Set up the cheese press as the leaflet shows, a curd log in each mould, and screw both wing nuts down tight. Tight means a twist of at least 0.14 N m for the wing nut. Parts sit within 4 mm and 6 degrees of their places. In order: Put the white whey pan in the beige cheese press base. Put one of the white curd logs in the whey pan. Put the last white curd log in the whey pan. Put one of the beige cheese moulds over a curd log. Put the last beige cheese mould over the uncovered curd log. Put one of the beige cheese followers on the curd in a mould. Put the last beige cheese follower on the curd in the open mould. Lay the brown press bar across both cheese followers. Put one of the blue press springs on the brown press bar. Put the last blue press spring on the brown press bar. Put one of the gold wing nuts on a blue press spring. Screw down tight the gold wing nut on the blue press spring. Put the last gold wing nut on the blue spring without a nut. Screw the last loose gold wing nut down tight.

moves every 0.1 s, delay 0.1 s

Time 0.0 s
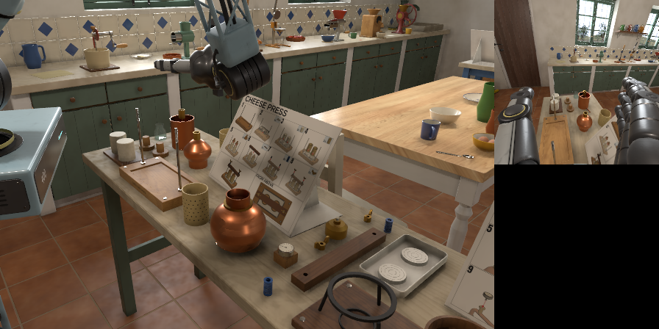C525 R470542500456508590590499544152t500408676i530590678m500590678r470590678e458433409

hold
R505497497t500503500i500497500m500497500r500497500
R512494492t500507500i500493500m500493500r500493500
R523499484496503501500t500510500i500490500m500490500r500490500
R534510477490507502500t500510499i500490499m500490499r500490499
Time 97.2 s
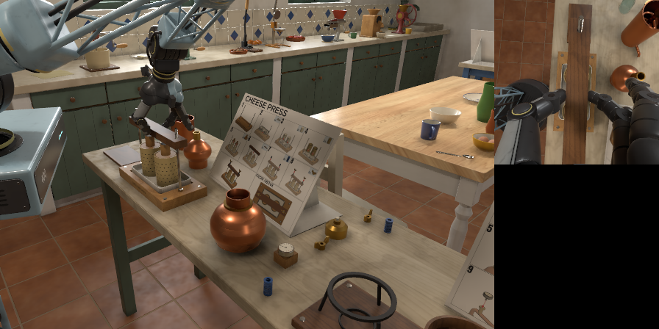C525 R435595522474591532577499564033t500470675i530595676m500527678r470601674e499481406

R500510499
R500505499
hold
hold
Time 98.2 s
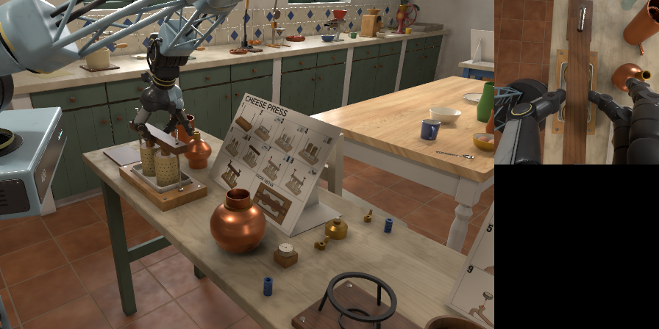C525 R435598521475591532577499564037t500469675i530595676m500530678r470601674e499482407

Rt500499500i500502499m500501500
Rt500495500i500507497m500505500r500505497
R500498500t500490500i500517491m500509500r500513491
R500492500t500492500i500517490m500507500r500515489
R500486500t500495500i500515490r500510493
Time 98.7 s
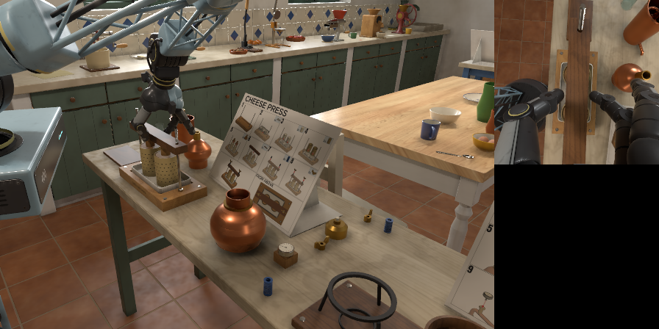C525 R435597521475591532577499564049t500463676i530606671m500536678r470609669e499482407

R500481499t500499500i500513490m500501500r500511491
R500478500i500511491r500508493
R500481500
R500487500i500504496r500505496
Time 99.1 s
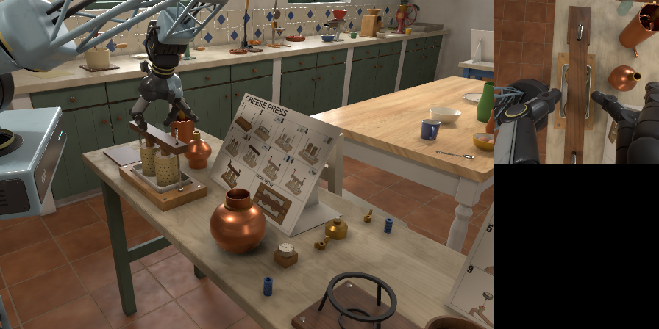C525 R435589521475591532577499564054t500460676i530621660m500538678r470619662e498479404

R500494500i500502498r500503497
R500498500r500503497
Rr500505496
Rr500503497
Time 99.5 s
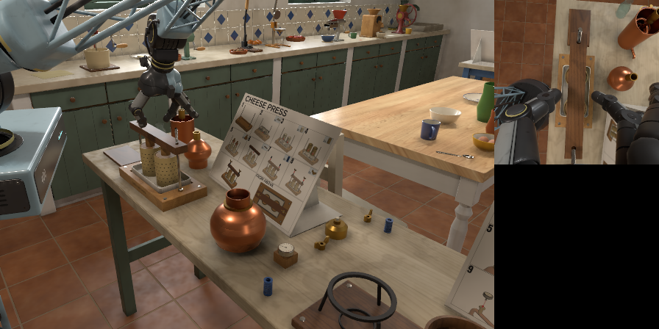C525 R435587521475591532577499564054t500460676i530624657m500538678r470619662e497478403

R500498499t500501500m500498500r500506494
R503489497500502500500t500504500m500495500
R507480493501505500500m500495500e491483482
R518477481501508500500t500504500m500495500r500506495
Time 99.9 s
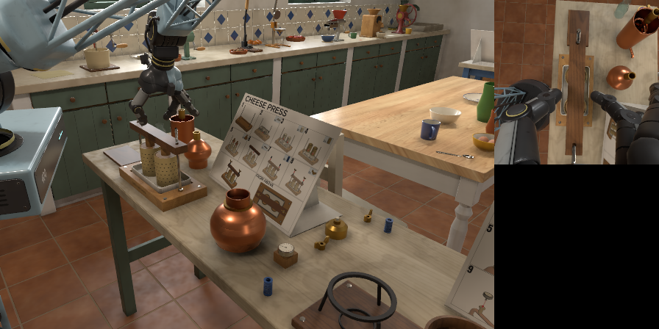C525 R437582520476591533579499561048t500463676i530624657m500534678r470619662e496474399

R529480470501509500500t500500501m500499500
R537487463501510500500t500505499i500498502m500492498r500504497
R539494461501510500500t500501500i500501500m500499500r500502498
R539498462501510500500t500502500m500498500r500501499
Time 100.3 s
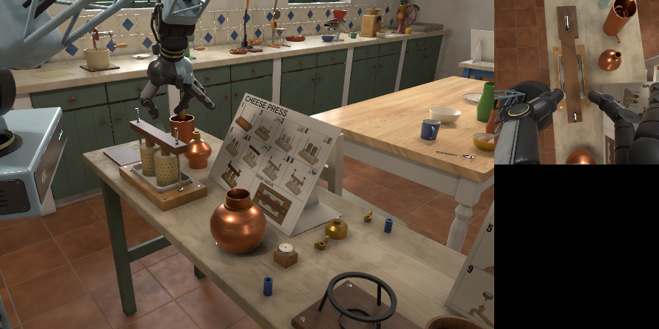C525 R451576506481591538587497549040t500466675i530624658m500529677r470623658e491471376

R539499461501510500500t500506499i500497503m500492499r500499501e485501446
R539500461501510500500t500501500i500499500m500501500r500501499e482501448
R539500461501511500500i500500499e481503450
R540500462501511500500i500502498e481505453
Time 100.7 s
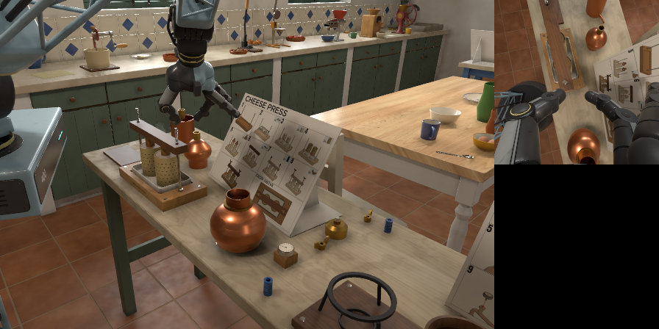C525 R468576490487590543594497535037t500468675i530623658m500528677r470623659e485472353

R542500463501510500500m500503501r500502498e480505457
R543500466501510500500r500503497
R544500468501511500500
R546500470501511500500
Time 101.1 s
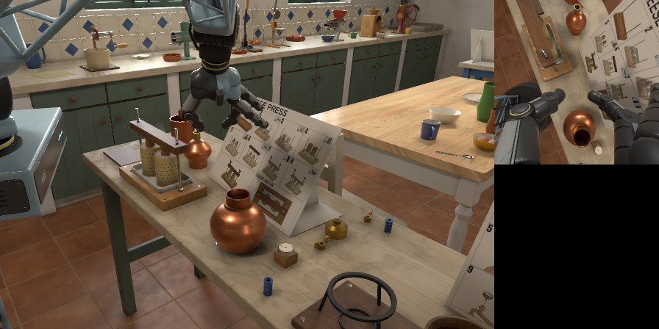C525 R484576477493589546597497522040t500467675i530625657m500531678r470622659e479475339

R548500473501510500500
R549499476501510499500
R550499478501511499500e493504489
R551499481501511499500e496503493
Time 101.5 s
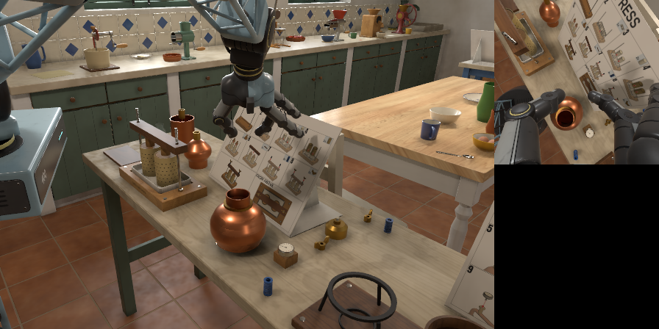C525 R508576464500588548600497505041t500467675i530625657m500531678r470622659e473480326

R553500484501510500500e501505497
R554501487501510500500e505506501
R554499491501511499500e507506504
R554499494501511499500e510505509
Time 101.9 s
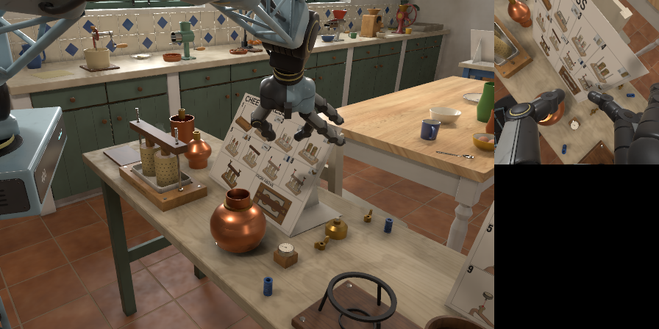C525 R531575459507587549599497490041t500467675i530625657m500531678r470622659e475484326

R554500496501511499500r500504496e512505512
R555500498501511499500
R555499500501511499500
R555499501501511499500
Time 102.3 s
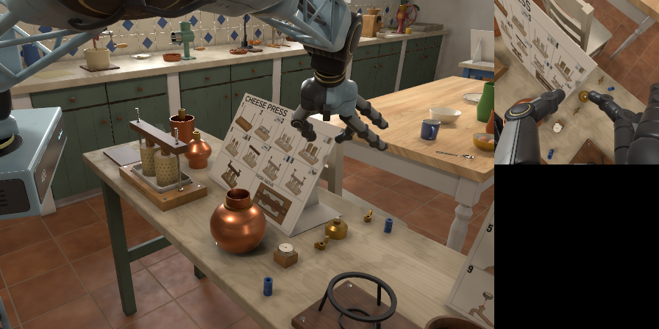C525 R554575458514586549597498475041t500467675i530625657m500531678r470622659e481488331

R554500501501511499500
R554502501501511499500e516505522
R554504502501511498500
R551514502501511498500
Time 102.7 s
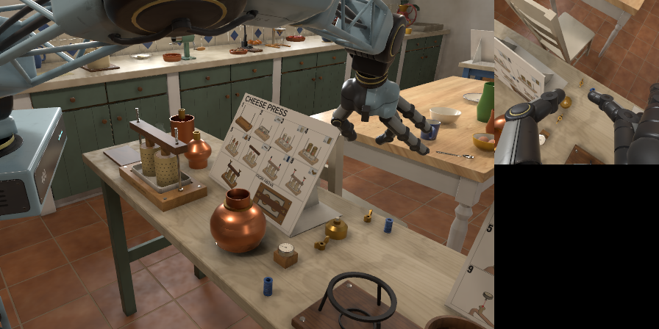C525 R578576458522585548592499461041t500467675i530625657m500531678r470622659e489492340

R546526502501511499500
R534539501501511499500
R522547502501511498500
R509553502501511498500
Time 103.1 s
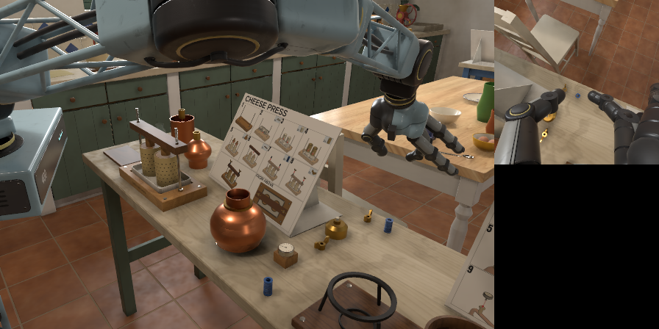C525 R593591458529584545585499447041t500467675i530625657m500531678r470622659e496501348

R502555501502511499500e508504514
R499553502502511499500e508501517
R498548501501510499500e508501518
R497538502500507499500e507501517
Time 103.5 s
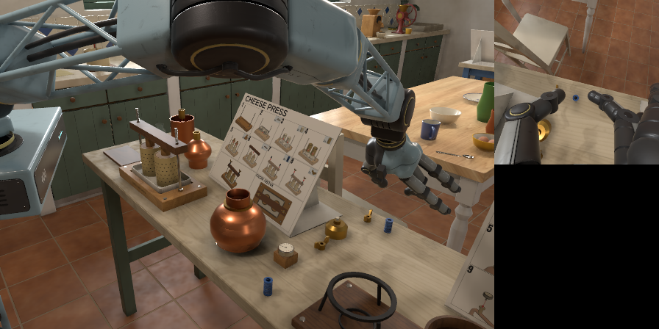C525 R594613459536583542576500435041t500467675i530625657m500531678r470622659e499504354

R498525501500505500500e505500513
R498511501e502497508
hold
hold
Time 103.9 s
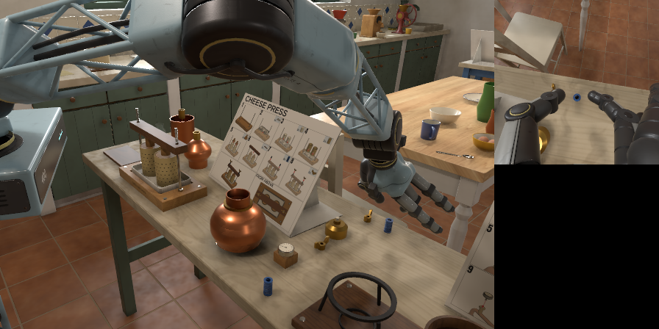C525 R594620459538583541573500431041t500467675i530625657m500531678r470622659e500504357

hold
hold
R500509500t500503501m500496500r500503498
R501518499t500504501m500495500
R501526499t500504500m500494500
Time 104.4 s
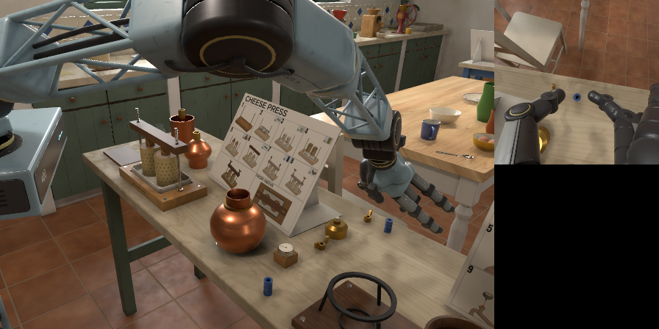C525 R594622458538583540573500431038t500468676i530625657m500529678r470623658e501506358

R500526499t500506500m500494500
R499523499500500499500t500506500m500494500
R500516499m500494500
R500507500t500505500m500494500
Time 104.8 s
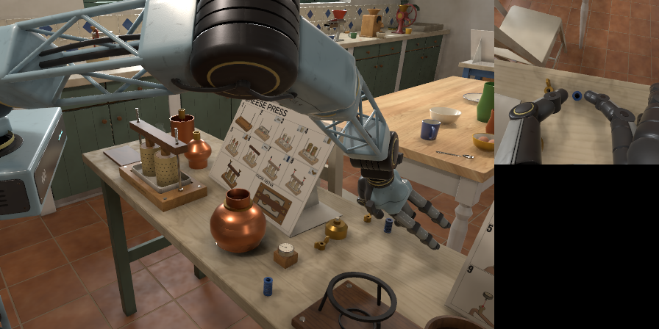C525 R594632458538583541573500432025t500474676i530625657m500522678r470625657e503511359

R500503500t500506500m500494500
Rm500494500
Rt500505500m500494500
Rt500502499m500496498
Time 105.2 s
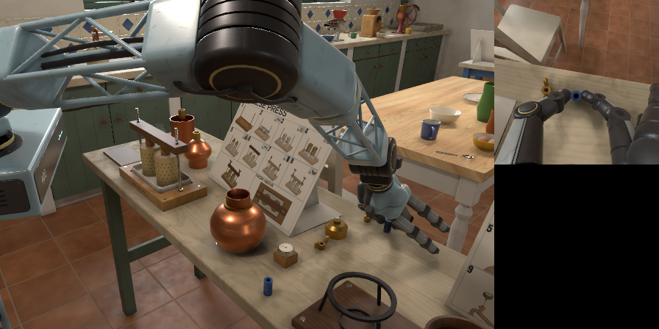C525 R594634458538583541573500432015t500479676i530625657m500517679r470625657e503511360

Rt500506498i500496504m500491496r500496504
R500499500t500509496i500493506m500486493r500493506
R500489500t500510496i500493506m500485494r500493506
R500477500t500510496i500492506m500485494r500492506
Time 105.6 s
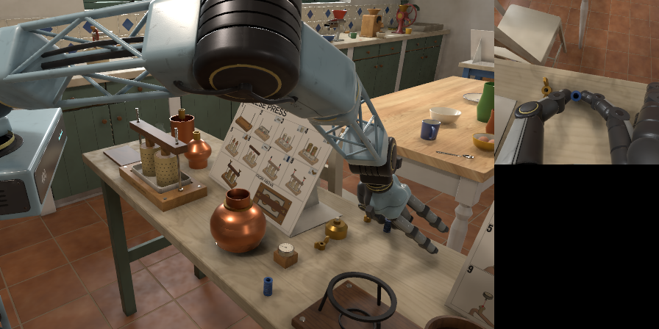C525 R594632458538583541573500432013t500480676i530619662m500516678r470619662e503511359

R500462499i500492506r500492506
R500453499i500492506r500492506
R500447500i500492505r500492505
R500445501i500492505r500492505
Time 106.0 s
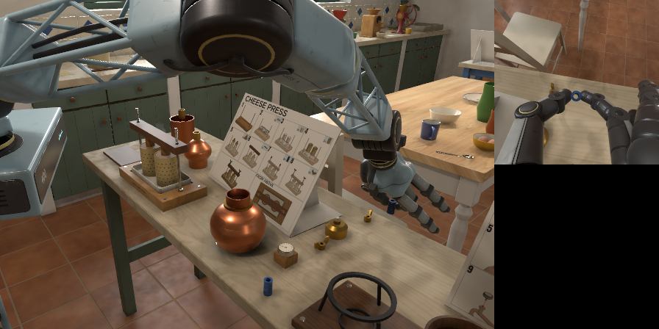C525 R594614458539583540573499431012t500480676i530610669m500516678r470610669e499501356

R500444500i500492505r500492505
R500444500i500492505r500492505e488475493
R501444500e488475494
R500444501e488477495
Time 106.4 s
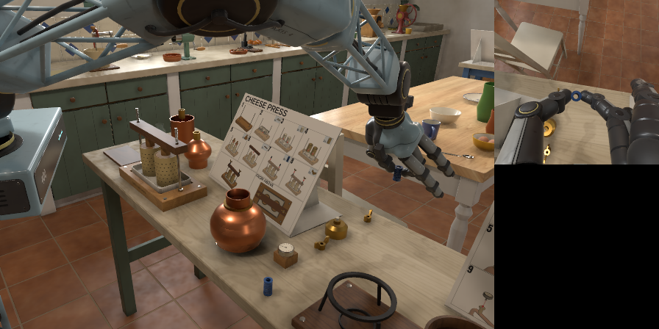C525 R594590458539583540573499431012t500480676i530601674m500516678r470601674e493489353

R499445501e488478495
R497446501e487478496
R489448506
R478454511500499500500
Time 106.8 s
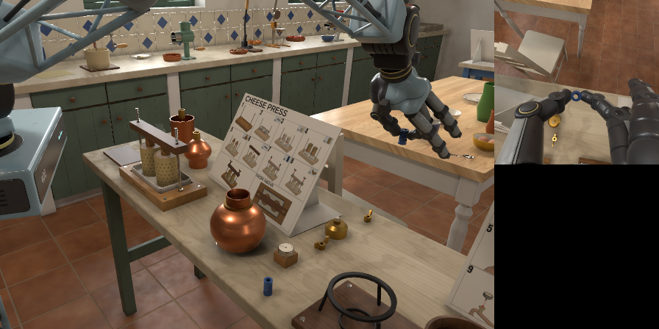C525 R592567459539583540573500431012t500480676i530599675m500516678r470599675e488479351

R466466516500497500500
R457479520500495501500
R453493522500494501500
R451501523501494500500e487480502
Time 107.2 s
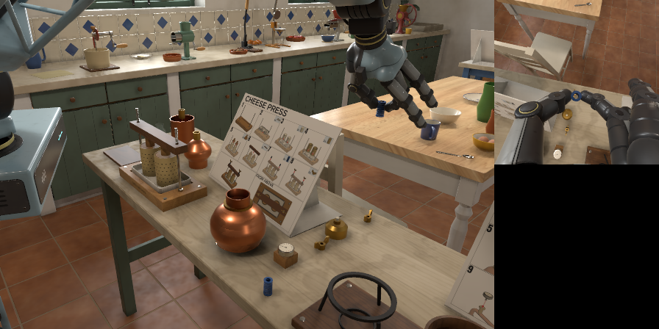C525 R575557467536583542576499436012t500480676i530599675m500516678r470599675e481468350

R450505524501494500500
R450505523500494501500
R450505523500494501500
R450506523500495501500
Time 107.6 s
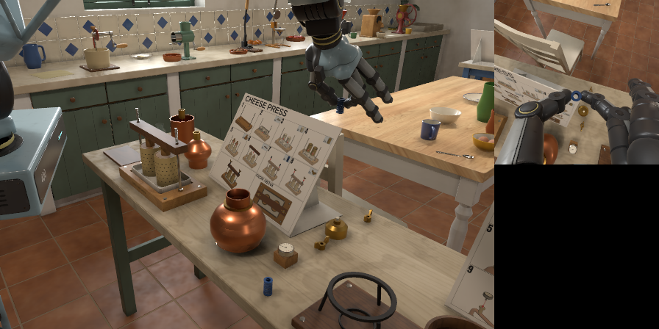C525 R556559475533583545581499441012t500480676i530599675m500516678r470599675e476461352

R450505523500495501500
R450505523500494501500
R450506523500494500500e490481516
R450506523500494500500e489479520
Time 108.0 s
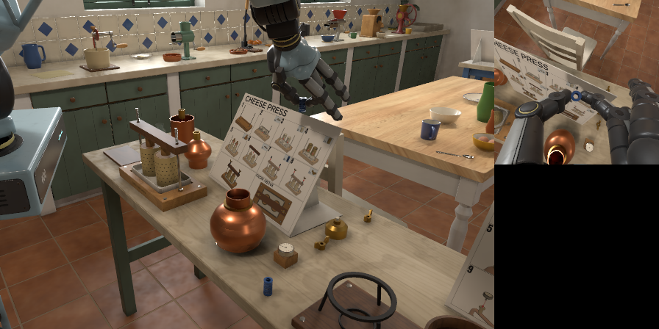C525 R532562486530583548586499448012t500480676i530599675m500516678r470599675e470451359

R450505523500494501500e489480521
R451505523500494501500
R451505522500494501500
R450506523500494501500
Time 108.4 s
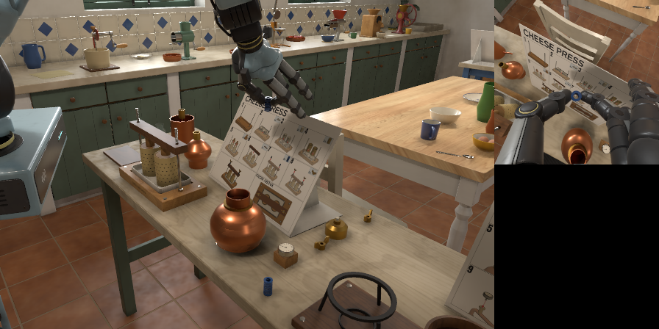C525 R511564495525583550590499456012t500480676i530599675m500516678r470599675e465441370

R450506523500494500500
R450505523500495500500
R450505523500495500500
R450506523500494501500
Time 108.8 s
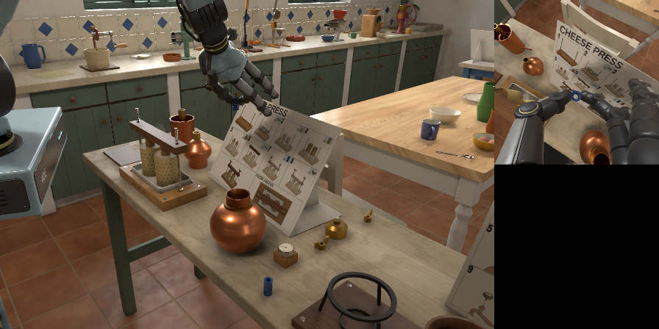C525 R489566505522583552593499463012t500480676i530599675m500516678r470599675e456432385

R451506522500494501500
R450506522500494501500
R450505523500494500500
R450506523500494500500
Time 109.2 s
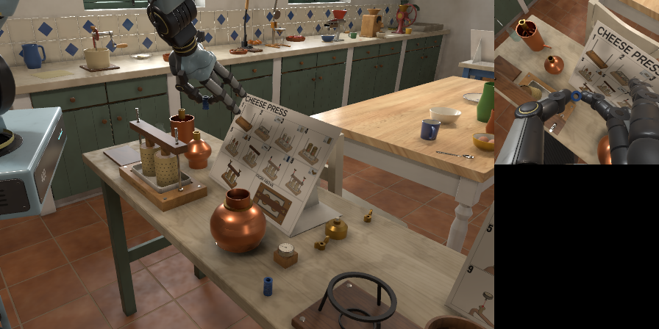C525 R468569515517583554596499471012t500480676i530599675m500516678r470599675e455430395

R451506523500495501500
R450505523500495501500e516512522
R450505523500494500500
R451505522500494500500
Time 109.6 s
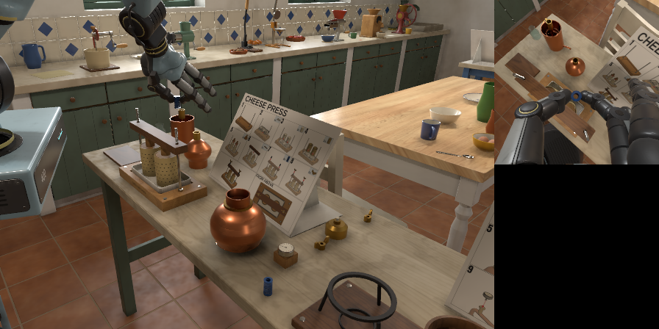C525 R447571524513583554598500478012t500480676i530599675m500516678r470599675e461435405

R451505523500494500500
R451505523500494500500e510513536
R453506521500495501500e509514536
R458505519501495501500e504512535
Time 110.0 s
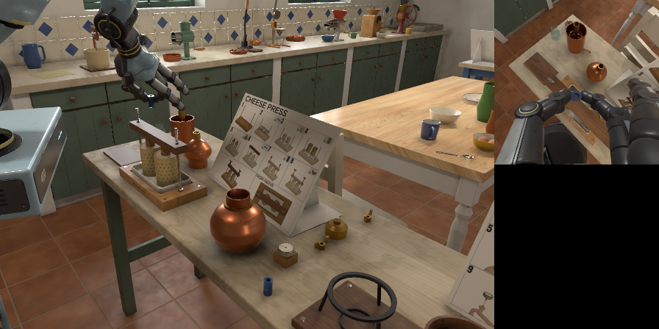C525 R426573534508583555599500486012t500480676i530599675m500516678r470599675e464440421

R467503515501496500500e501508527
R478502510500497500500e500506519
R489501504e500504509
hold
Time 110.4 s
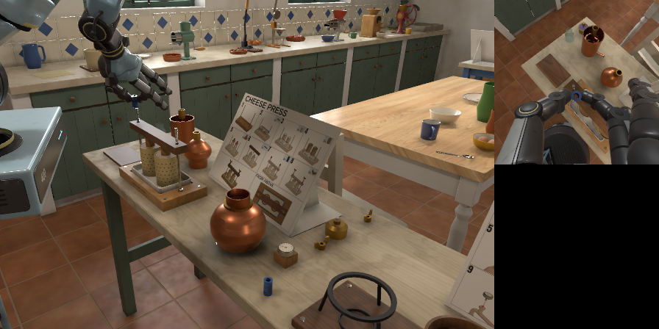C525 R415575538506583556600500490012t500480676i530599675m500516678r470599675e464442430

hold
hold
hold
R500501509
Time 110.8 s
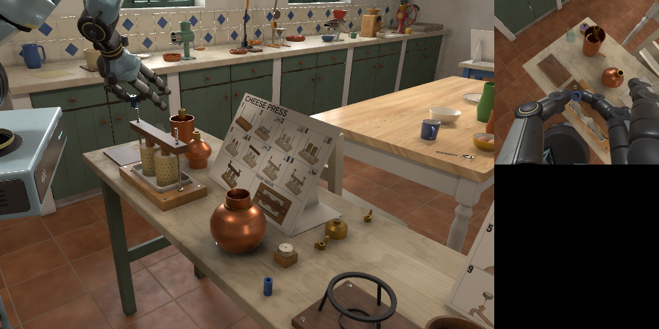C525 R415575538506583556600500490012t500480676i530599675m500516678r470599675e464442429

R500503517499500499500
R500507517
R499510510
R500512503
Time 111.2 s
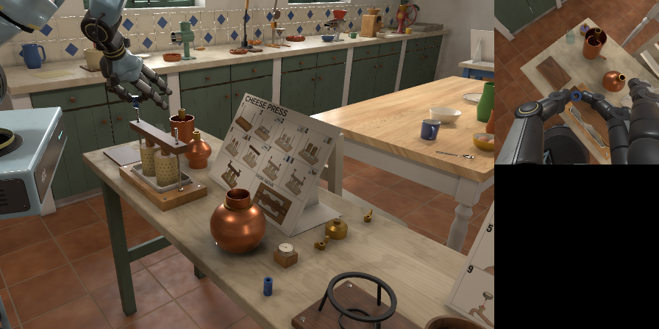C525 R415577544506583555600499490012t500480676i530599675m500516678r470599675e465445436

R501515500
R500520500
R499523500
R500520500e514522513
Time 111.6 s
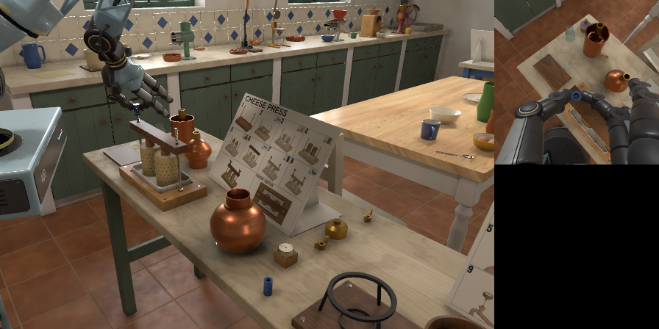C525 R415585545506583555600499490012t500480676i530599675m500516678r470599675e470453442

R500514499e511516508
R499507499e505508504
R499502499e501503502
Re500501501
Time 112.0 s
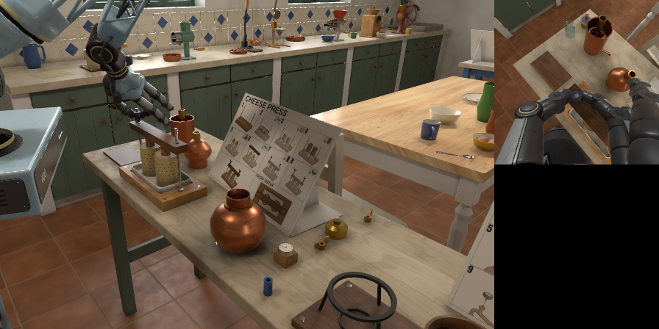C525 R415589544506583555600499490012t500480676i530599675m500516678r470599675e473457444

hold
Rt500507498m500489496
Rt500502499m500496499
Rt500499500m500501500
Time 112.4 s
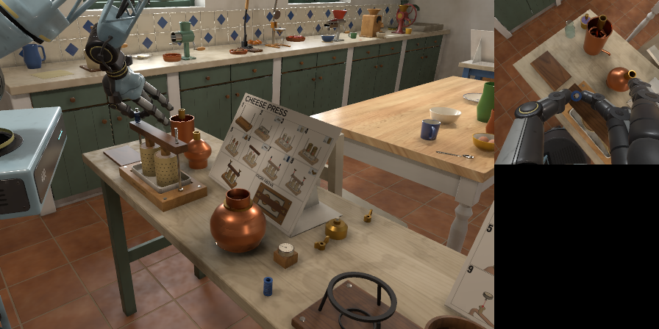C525 R415589544506583555600499490013t500480676i530599675m500516678r470599675e473457444

hold
Rt500499500m500501500
Rt500499500
Rt500497500m500503500
R500499500t500493500i500508495m500508500r500508495
R500497500t500490500i500514491m500511500r500514491
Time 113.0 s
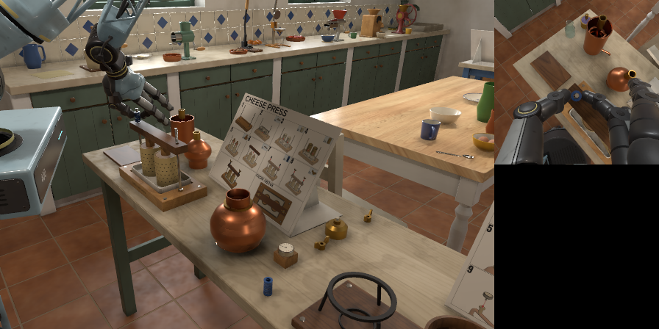C525 R415589544506583555600499490019t500477676i530599675m500519678r470599675e473457444

R500487500t500490500i500519487m500511500r500519487
R501476499t500494500i500515489m500507500r500515489
R503463495i500512491r500512491e476464473
R507456489i500507494r500507494e470457461
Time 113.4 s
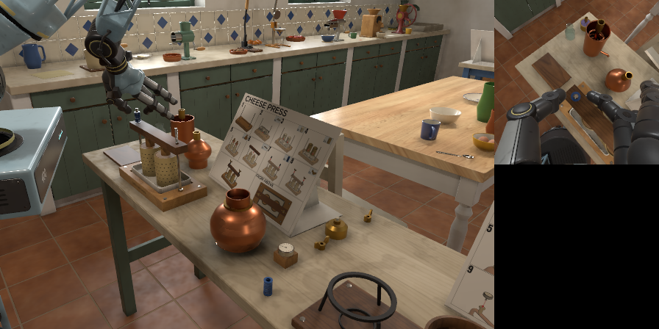C525 R415584544506583555600499490039t500468676i530617663m500530678r470617663e469452441

R514461479500503500500i500504496r500504496e469459455
R520471471499506500500i500501499r500501499e472465454
R525484464499508501500i500503497e479475456
R528497458499509501500i500503497r500503497e488483459
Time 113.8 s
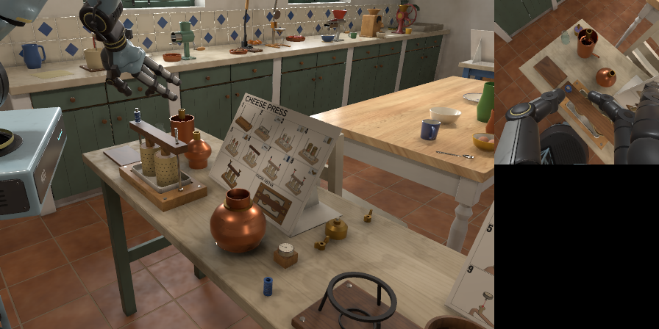C525 R422567535510583554599499484041t500467676i530621661m500531678r470621661e455432418

R532507456499511501500i500505496r500504496e496492464
R535511459499512501500r500504496e501498468
R539512465499512501500e505501472
R545513470498512501500e508504477
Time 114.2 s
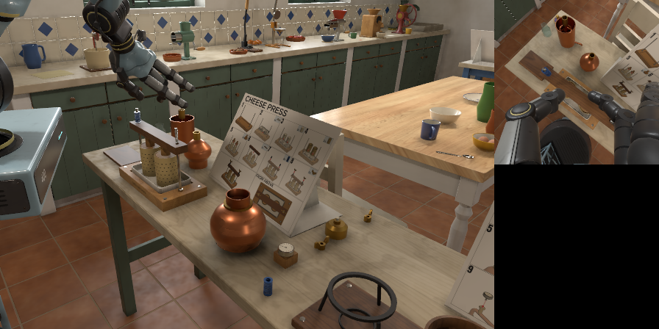C525 R436570517517584551595500469041t500467676i530623659m500531678r470621660e456431404

R547513472498512501500e509505479
R547512472498512501500e508506478
R545511469499512500500
R543511467499511500500
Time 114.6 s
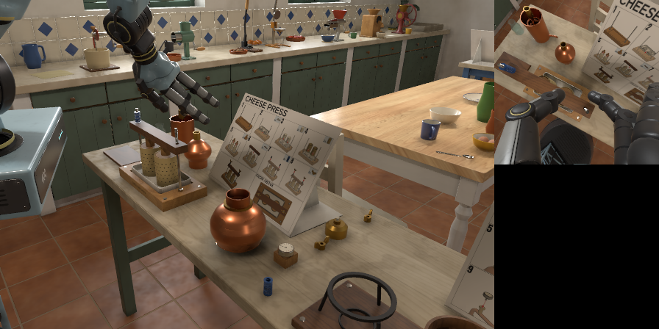C525 R456575505523586546588501453041t500467676i530623658m500531678r470621660e460434393

R541511465499510500500
R540510463499510501500e501503474
R538510460499511501500e500504473
R537510458499511500500e498504473
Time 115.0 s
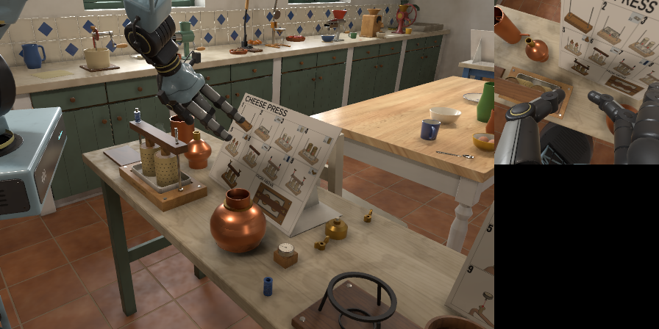C525 R474580490529586541580502440041t500467676i530623658m500531678r470621660e461435382

R534509458498510500500e496504473
R532509456498510500500e495503473
R530510454499510500500e495503473
R527510452499510501500e494503473
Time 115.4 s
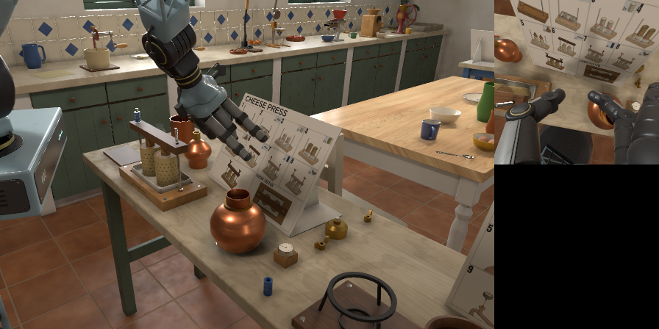C525 R488584474533587536572502430041t500467676i530623658m500531678r470621660e460437373

R525510452499510501500
R523510451499510500500
R520510450499510500500
R518510448498511501500e489504474
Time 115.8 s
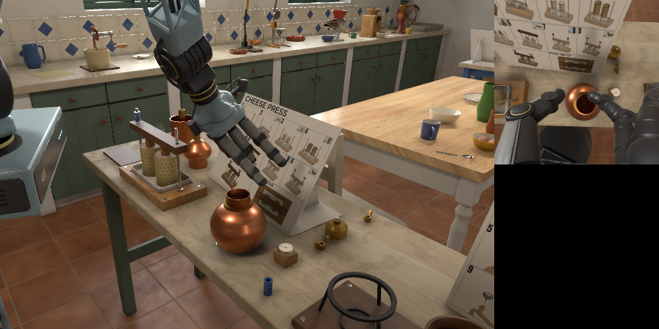C525 R500589450537588530560502420041t500467676i530623658m500531678r470621660e456439358

R516511448498511501500e489505474
R514512447498511501500e489506474
R510512447499512500500e490507473
R508513447499513500500e491509472
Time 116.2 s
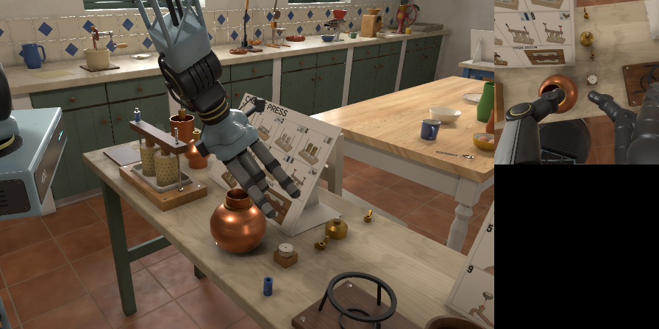C525 R507593428540589522546501411041t500467676i530623658m500531678r470621660e451441346

R507520450498512501500e498517470
R508528455498511501500
R510537465499508501500e518533474
R510543475499504500500e528532488
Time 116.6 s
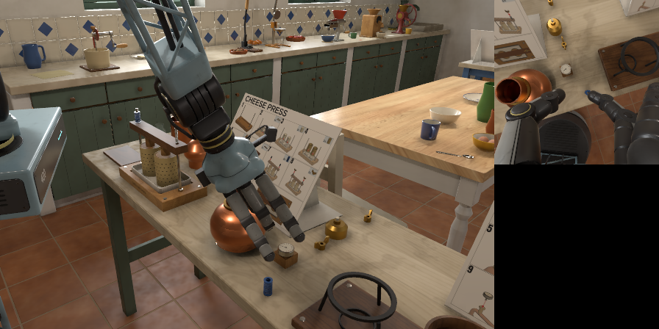C525 R511603407542590514531501405041t500467676i530623658m500531678r470621660e453452333

R508541487e530530495
R503532496
R501519499
hold
